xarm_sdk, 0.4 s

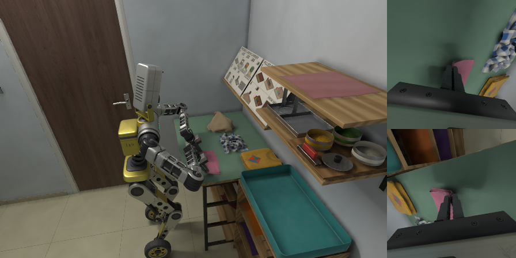R 380 -132 815, 50 0 -87, -87 0 -50, 8. L 382 87 815, 50 0 -87, 87 0 50, 2. Base. Camera 158 -1208 1826, 12 84 -53, 98 -17 -5
right.set_servo_cartesian([380.4, -131.7, 814.6, -150.3, 0.0, -90.2])
right.set_gripper_position(58)
left.set_servo_cartesian([382.3, 86.6, 814.9, 150.3, 0.0, 89.7])
left.set_gripper_position(18)
base.move(0.0, 0.0, 0.0)

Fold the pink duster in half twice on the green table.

right.set_servo_cartesian([360.7, -131.7, 802.3, -145.1, -0.4, -90.2])
left.set_servo_cartesian([362.5, 86.6, 803.2, 145.2, 0.0, 89.7])
left.set_gripper_position(1)
base.move(-0.1, -0.1, 0.0)
